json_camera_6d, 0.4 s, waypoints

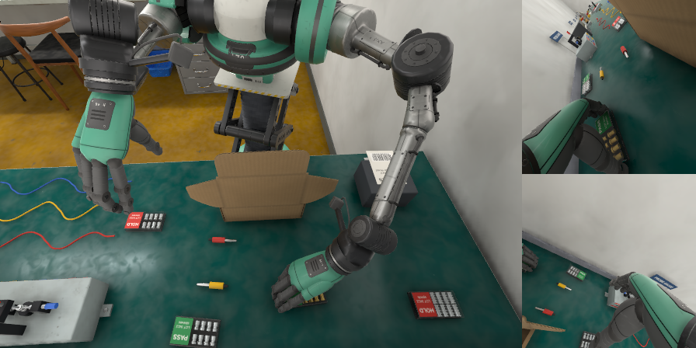R -199 4 403, 1 58 82, -20 80 -56, 96, tips 15 -12 123, 21 106 124, 4 106 125, -13 107 122, -28 104 102. L 94 255 545, 5 74 67, 99 -14 9, 96, tips 15 8 123, 21 -105 124, 4 -106 125, -12 -109 121, -28 -106 101. Base. Camera 606, -1 -58 -81
{"right": {"position": [-0.199, 0.004, 0.403], "rotation": [0.980, 0.156, -0.125, -0.200, 0.802, -0.563], "gripper": 0.096, "thumb": [0.015, -0.012, 0.123], "index": [0.021, 0.106, 0.124], "middle": [0.004, 0.106, 0.125], "ring": [-0.013, 0.107, 0.122], "little": [-0.028, 0.104, 0.102]}, "left": {"position": [0.094, 0.255, 0.545], "rotation": [-0.162, -0.653, 0.740, 0.986, -0.143, 0.090], "gripper": 0.096, "thumb": [0.015, 0.008, 0.123], "index": [0.021, -0.105, 0.124], "middle": [0.004, -0.106, 0.125], "ring": [-0.012, -0.109, 0.121], "little": [-0.028, -0.106, 0.101]}, "base": [0.000, 0.000, 0.000]}

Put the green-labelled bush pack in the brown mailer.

{"right": {"position": [-0.199, 0.004, 0.403], "rotation": [0.980, 0.157, -0.124, -0.200, 0.802, -0.563], "gripper": 0.096, "thumb": [0.015, -0.012, 0.123], "index": [0.021, 0.106, 0.124], "middle": [0.004, 0.106, 0.125], "ring": [-0.013, 0.107, 0.122], "little": [-0.028, 0.104, 0.102]}, "left": {"position": [0.094, 0.256, 0.546], "rotation": [-0.162, -0.653, 0.740, 0.986, -0.144, 0.089], "gripper": 0.096, "thumb": [0.015, 0.015, 0.122], "index": [0.021, -0.105, 0.124], "middle": [0.004, -0.098, 0.125], "ring": [-0.012, -0.102, 0.122], "little": [-0.028, -0.101, 0.104]}, "base": [0.000, 0.000, 0.000]}
